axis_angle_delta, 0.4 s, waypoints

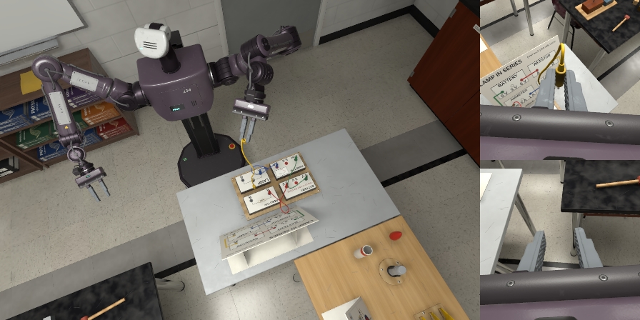R 419 -443 291, 80 19 -58, 24 -97 1, 36. L 513 205 623, 63 -44 -64, -57 -82 1, 11. Base. Camera 976 132 1437, -43 4 -90, 26 96 -8

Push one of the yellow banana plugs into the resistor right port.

right position: 0.1 -0.9 -0.4; rotation: 0.99 0.13 -0.08 0.5
left position: 0.1 -1.2 0.1; rotation: 0.99 -0.02 -0.11 0.6; gripper: 0.0
base: -0.1 -8.0 2.2
